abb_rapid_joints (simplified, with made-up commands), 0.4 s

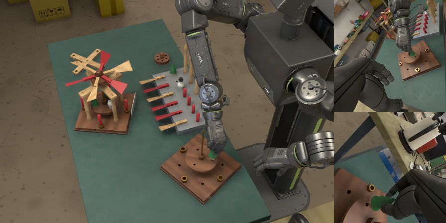R joints 127 -6 -127 111 64 -10 43, 368 165 123, 25 4 -97, -12 99 1, 4, tips 12 28 104, 13 52 105, 6 37 53, -8 34 48, -18 33 44. L joints 64 123 -50 129 134 -64 -38, 295 372 264, 0 0 -100, -71 70 -1, 36, tips 12 -15 104, 18 -63 105, 3 -64 105, -10 -64 102, -23 -66 92. Torso joints 664. Base. Camera 764 866 1233, -21 -62 -75, -94 33 -1
T_ROB_R: MoveAbsJ [126.6,-5.6,-126.8,110.9,64.4,-10.0,42.6], v10, fine, tool0;
T_ROB_R: g_MoveTo 3.8;
T_ROB_R: Set_thumb [12.4,28.1,104.1];
T_ROB_R: Set_index [13.0,51.6,105.2];
T_ROB_R: Set_middle [5.8,37.4,53.4];
T_ROB_R: Set_ring [-8.1,34.3,48.1];
T_ROB_R: Set_little [-17.7,33.4,44.0];
T_ROB_L: MoveAbsJ [63.8,123.4,-49.8,129.0,133.9,-63.7,-37.6], v10, fine, tool0;
T_ROB_L: g_MoveTo 35.8;
T_ROB_L: Set_thumb [12.1,-15.2,104.4];
T_ROB_L: Set_index [17.6,-63.2,105.2];
T_ROB_L: Set_middle [3.5,-63.9,104.8];
T_ROB_L: Set_ring [-10.4,-64.2,102.2];
T_ROB_L: Set_little [-23.3,-65.8,91.5];
Set_torso [664.4];
Set_base [0.0,0.0,0.0];

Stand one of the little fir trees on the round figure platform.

T_ROB_R: MoveAbsJ [118.1,-0.1,-122.1,112.2,60.5,-17.0,38.6], v100, fine, tool0;
T_ROB_R: g_MoveTo 0.0;
T_ROB_R: Set_thumb [13.8,35.5,101.7];
T_ROB_R: Set_index [14.1,43.7,103.0];
T_ROB_R: Set_middle [5.8,37.4,52.4];
T_ROB_R: Set_ring [-8.1,35.3,47.1];
T_ROB_R: Set_little [-17.7,34.4,43.0];
T_ROB_L: MoveAbsJ [63.9,123.5,-49.9,129.0,133.9,-63.7,-37.7], v10, fine, tool0;
T_ROB_L: g_MoveTo 35.9;
T_ROB_L: Set_thumb [12.0,-14.9,104.4];
T_ROB_L: Set_index [17.6,-62.9,105.3];
T_ROB_L: Set_middle [3.5,-63.8,104.8];
T_ROB_L: Set_ring [-10.5,-64.8,102.2];
Set_base [-0.1,-0.2,0.0];
